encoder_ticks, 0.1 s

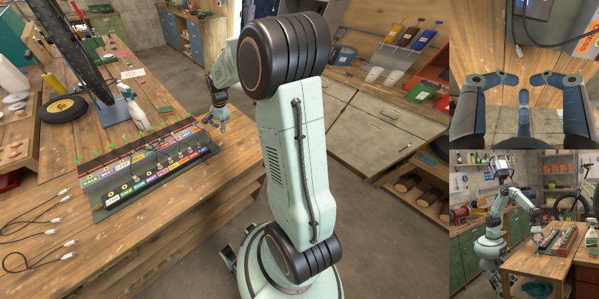R joints 15 21 97 -2 49 5, 490 -150 995, 7 -8 -99, 94 -33 9, 21, tips 0 -19 133, 16 9 133, -16 9 133. Torso joints 267. Base. Camera 34 165 1510, 50 -37 -78, -60 -80 0
2222,2291,3151,2029,2603,2110,21,0,-19,133,16,9,133,-16,9,133,267,0,0,2048

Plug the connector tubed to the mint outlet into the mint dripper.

2262,2376,3060,2137,2715,2099,21,0,-19,133,17,10,132,-17,9,132,267,0,0,2048
